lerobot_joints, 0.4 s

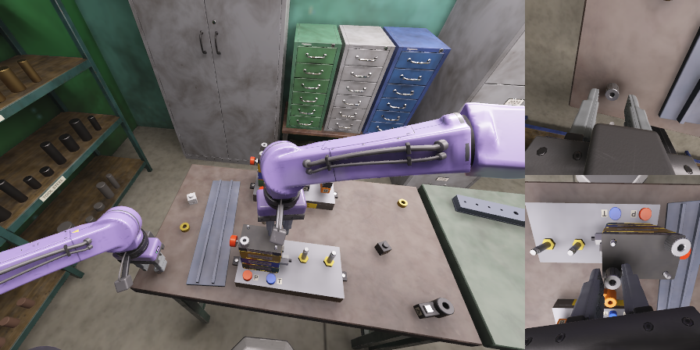R joints 129 17 61 113 -37 -76 92, 385 -10 200, 0 0 -100, -14 99 0, 26. L joints 117 93 39 136 -82 -89 75, 327 327 47, 0 0 -100, 5 -100 0, 37. Torso joints 796. Base. Camera 129 7 671, 67 5 -74, 8 -100 0
{"right_j1.pos": 129.4, "right_j2.pos": 16.9, "right_j3.pos": 60.5, "right_j4.pos": 112.8, "right_j5.pos": -36.9, "right_j6.pos": -75.7, "right_j7.pos": 91.5, "right_grip.pos": 28, "left_j1.pos": 117.1, "left_j2.pos": 93.0, "left_j3.pos": 39.1, "left_j4.pos": 135.7, "left_j5.pos": -82.3, "left_j6.pos": -88.9, "left_j7.pos": 74.6, "left_grip.pos": 39, "t1.pos": 796.3, "forward.pos": 0.0, "left.pos": 0.0, "turn_left.pos": 0.0}

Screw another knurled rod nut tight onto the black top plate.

{"right_j1.pos": 117.0, "right_j2.pos": 22.1, "right_j3.pos": 71.7, "right_j4.pos": 112.4, "right_j5.pos": -42.6, "right_j6.pos": -88.9, "right_j7.pos": 42.2, "right_grip.pos": 28, "left_j1.pos": 117.2, "left_j2.pos": 93.1, "left_j3.pos": 39.2, "left_j4.pos": 135.8, "left_j5.pos": -82.1, "left_j6.pos": -89.1, "left_j7.pos": 74.6, "left_grip.pos": 39, "t1.pos": 795.3, "forward.pos": 0.0, "left.pos": 0.0, "turn_left.pos": 0.0}
